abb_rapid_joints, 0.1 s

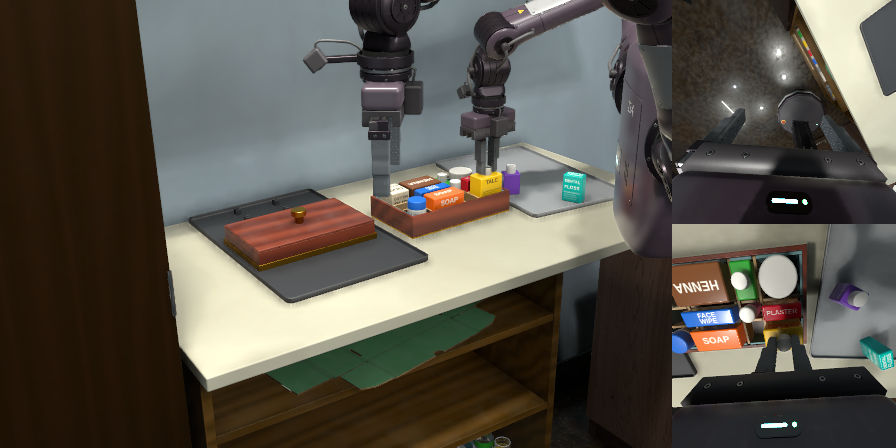R joints 12 120 -24 119 -66 20 -17, 334 -462 102, 0 0 -100, -75 -66 0, 20. L joints 159 27 -140 96 -81 55 135, 464 227 330, 0 0 -100, 0 -100 0, 110. Torso joints 703. Base. Camera 345 1234 682, 17 -91 -39, -99 -17 -4
T_ROB_R: MoveAbsJ [11.5,119.8,-24.4,119.1,-65.8,20.2,-17.3], vmax, fine, tool0;
T_ROB_R: g_MoveTo 20.1;
T_ROB_L: MoveAbsJ [158.7,27.2,-140.4,95.6,-80.8,55.5,135.3], vmax, fine, tool0;
T_ROB_L: g_MoveTo 110.0;
Set_torso [702.5];
Set_base [0.0,0.0,0.0];

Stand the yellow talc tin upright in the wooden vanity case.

T_ROB_R: MoveAbsJ [9.6,117.4,-25.7,118.8,-63.9,16.6,-17.1], vmax, fine, tool0;
T_ROB_R: g_MoveTo 17.6;
T_ROB_L: MoveAbsJ [158.8,27.2,-140.4,95.7,-80.8,55.4,135.3], vmax, fine, tool0;
Set_base [0.1,0.0,0.0];
